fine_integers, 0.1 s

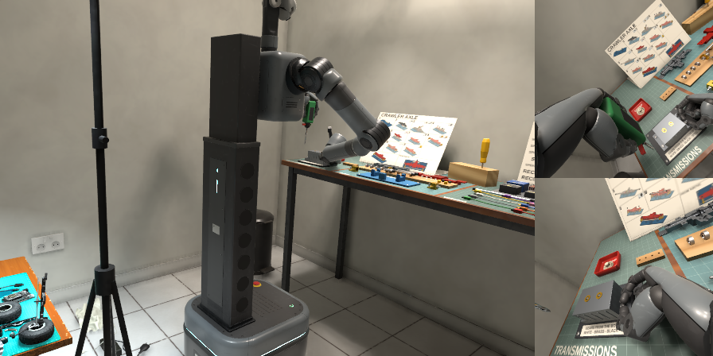R 499 71 832, 2 88 -47, 95 -17 -27, 0, tips 17 35 108, 24 53 109, 6 44 66, -13 42 58. L 498 185 1040, 1 1 -100, -99 17 0, 36, tips 17 -18 123, 26 -70 124, 6 -70 125, -16 -87 121. Base. Camera -980 -1182 1135, 65 73 -21, 75 -66 5
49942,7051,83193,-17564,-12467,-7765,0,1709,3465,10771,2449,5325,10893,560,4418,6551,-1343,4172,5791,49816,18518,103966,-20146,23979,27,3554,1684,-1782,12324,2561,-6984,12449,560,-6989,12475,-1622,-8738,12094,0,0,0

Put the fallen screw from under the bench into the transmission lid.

49837,7136,83079,-17562,-12461,-7764,21,1805,3838,10647,2449,4926,10689,560,4418,6560,-1334,4186,5832,49798,18514,104074,-20145,23978,26,2017,2204,-5508,11122,2375,-4627,11627,560,-5497,11917,-1622,-8714,12093,-1,0,-1
